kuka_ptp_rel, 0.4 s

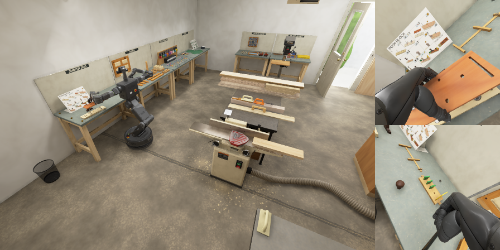R joints 80 104 -69 117 107 -62 -16, 336 -430 1067, 0 0 -100, 88 47 0, 0, tips 21 44 80, 17 48 125, 6 44 75, -10 40 67, -22 38 60. L joints 64 101 -66 126 76 -51 28, 360 409 1001, -1 0 -100, -100 9 1, 96, tips 14 10 124, 21 -101 125, 4 -101 125, -13 -101 122, -28 -95 107. Torso joints 318. Base. Camera -1996 1817 2289, 37 -71 -59, -89 -45 -1

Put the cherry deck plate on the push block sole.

L: PTP_REL {A1 -0.86, A2 -0.14, A3 -1.09, A4 -0.07, A5 -1.54, A6 1.53, A7 0.72}
L: GRIP(80.6)
